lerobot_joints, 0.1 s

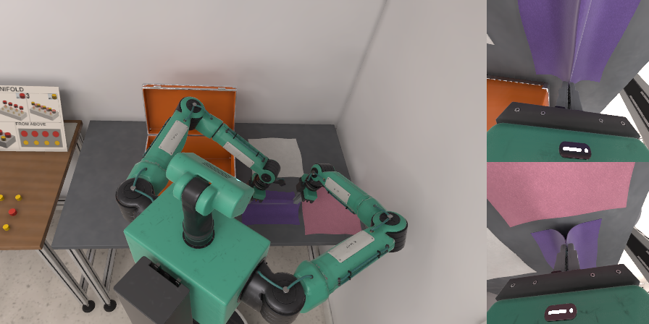R joints 90 26 -112 85 -69 62 -76, 607 -79 65, -17 26 -95, -82 -58 -1, 3. L joints 92 20 -115 102 96 -82 25, 485 87 64, -19 25 -95, -82 -58 1, 3. Torso joints 708. Base. Camera -278 -287 1329, 56 31 -77, 56 -83 8
{"right_j1.pos": 90.4, "right_j2.pos": 26.5, "right_j3.pos": -112.1, "right_j4.pos": 84.6, "right_j5.pos": -69.0, "right_j6.pos": 61.8, "right_j7.pos": -75.8, "right_grip.pos": 3, "left_j1.pos": 92.4, "left_j2.pos": 19.7, "left_j3.pos": -114.9, "left_j4.pos": 101.7, "left_j5.pos": 95.8, "left_j6.pos": -81.8, "left_j7.pos": 25.0, "left_grip.pos": 3, "t1.pos": 708.3, "forward.pos": 0.0, "left.pos": 0.0, "turn_left.pos": 0.0}

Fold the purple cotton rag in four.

{"right_j1.pos": 92.9, "right_j2.pos": 25.7, "right_j3.pos": -112.8, "right_j4.pos": 84.1, "right_j5.pos": -66.5, "right_j6.pos": 62.7, "right_j7.pos": -76.1, "right_grip.pos": 5, "left_j1.pos": 94.2, "left_j2.pos": 20.7, "left_j3.pos": -113.8, "left_j4.pos": 102.1, "left_j5.pos": 97.4, "left_j6.pos": -83.5, "left_j7.pos": 23.9, "left_grip.pos": 5, "t1.pos": 711.3, "forward.pos": 0.0, "left.pos": 0.0, "turn_left.pos": 0.0}
